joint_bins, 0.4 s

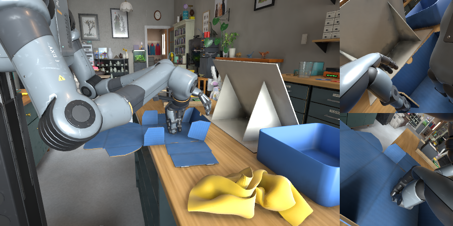R joints 15 28 -35 111 55 -76 -40, 454 -38 818, 1 0 -100, 7 100 0, 0, tips 15 43 122, 24 49 123, 6 48 123, -13 52 121. L joints 14 14 -34 104 6 -63 19, 574 35 857, 14 -7 -99, -90 40 -15, 84, tips 17 4 124, 28 -97 125, 6 -96 125, -17 -97 121. Torso joints 676. Base. Camera 250 -754 1096, 25 93 -27, 96 -27 -1

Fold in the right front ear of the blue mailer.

128 128 128 128 128 128 128 0 128 128 128 128 128 128 128 128 128 128 128 128 128 128 128 127 128 129 128 218 128 128 128 128 128 128 128 128 128 128 128 128 128 128 128 128
